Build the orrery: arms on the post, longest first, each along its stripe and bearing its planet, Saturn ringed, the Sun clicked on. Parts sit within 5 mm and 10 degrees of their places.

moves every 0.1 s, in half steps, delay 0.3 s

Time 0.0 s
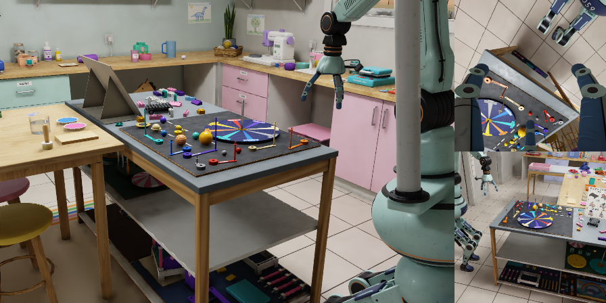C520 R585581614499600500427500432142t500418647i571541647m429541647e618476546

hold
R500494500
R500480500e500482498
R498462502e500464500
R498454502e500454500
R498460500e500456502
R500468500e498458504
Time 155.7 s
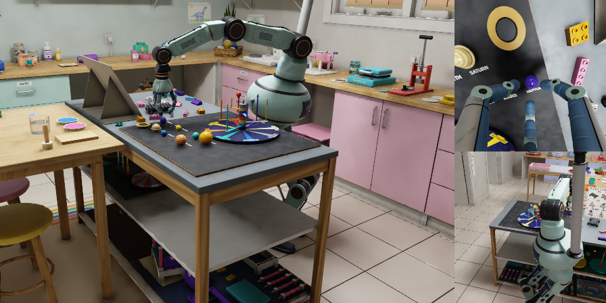C520 R429625731500600500522500597040t500472646i524514647m476514647e505536763

R500526500
R500516500
R500508500
R500504500
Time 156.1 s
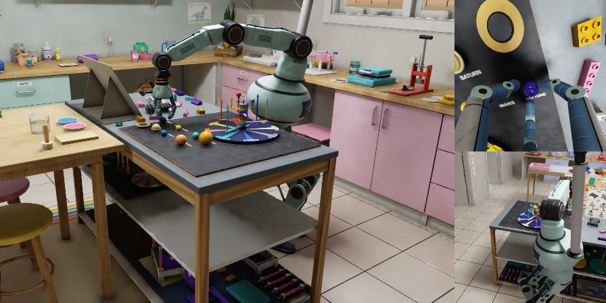C520 R429632731500600500522500597040t500472646i524514647m476514647e504540764

hold
hold
hold
hold
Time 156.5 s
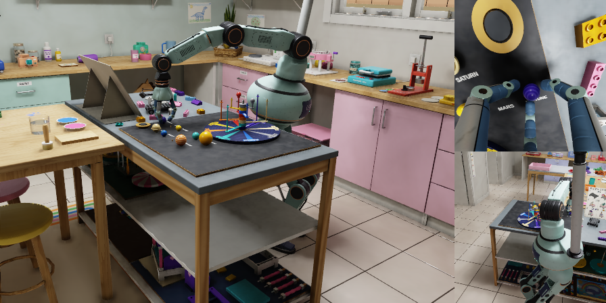C520 R429634731500600500522500597040t500472646i524514647m476514647e504541763

Rt500505500i496497500m504498500
R498500500
Ri496497500m504498500
Rt500505500i496498500m504497500
Rt500505500i496498500m504497500
R500500500i495498500m504497500
Rt500505500i499500500m500500499
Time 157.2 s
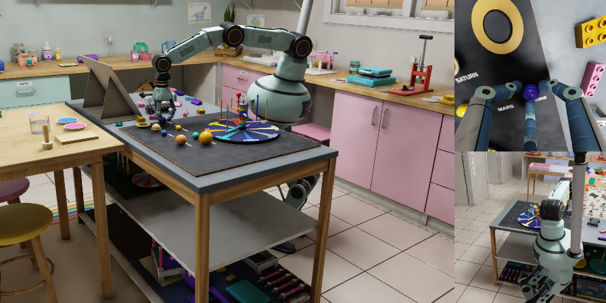C520 R429634731500600500522500597031t500477646i520511647m480512647e504542764

Rt500502499i496498498m505498498
Rt500505498i492495496m509495496
Rt500506496i489493494m512493494
R500494500m511494495
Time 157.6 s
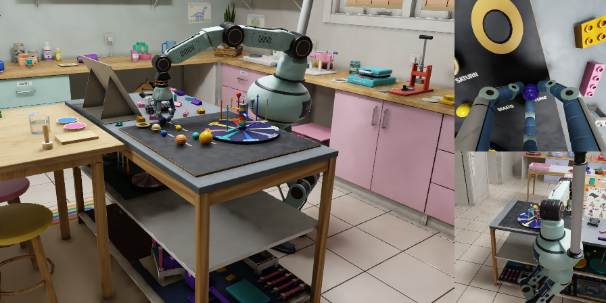C520 R429634731500600500522500597026t500481647i519511647m481511647e504542764

R500482500t500507497
R506466500i490495496
R516452500
R534436499m510495496
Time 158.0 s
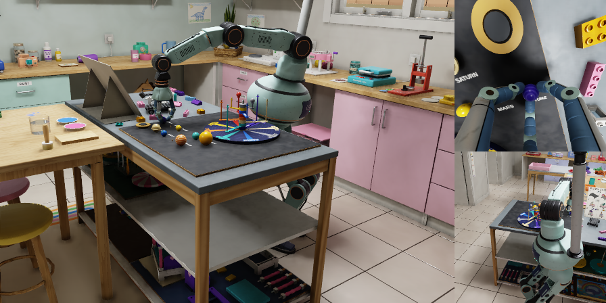C520 R429633731500600500522500597024t500481646i518510646m482510646e504542764

R562430498
R584430498
R592438498
R598446498
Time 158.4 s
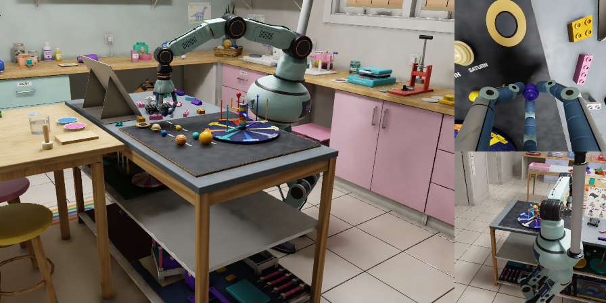C520 R432624731500600499522501597024t500481646i518510646m482510646e507530763

R600452498
R604454497
R604458497
R604462497
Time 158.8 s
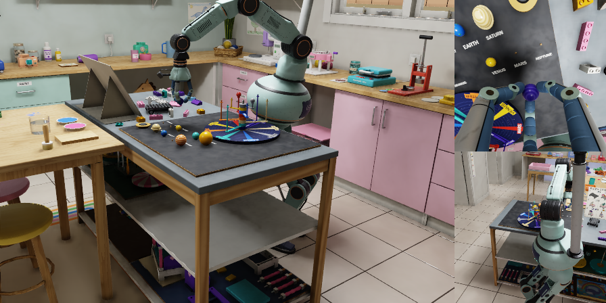C520 R455609731499600499522501597024t500481646i518510646m482510646e525500762

R606466499
R606468499
R606470497
R606472497502502498500
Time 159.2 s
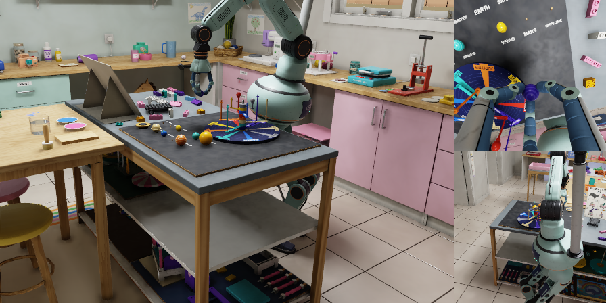C520 R474601730499600499522501597024t500481646i518510646m482510646e538488763

R606474497
R610478497
R610482497
R604488497
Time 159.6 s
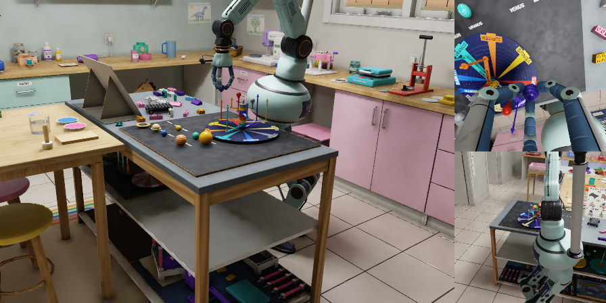C520 R498594730499600500523500597024t500481646i518510646m482510646e555477766

R596494496
R578504498
R556514497
R536516499
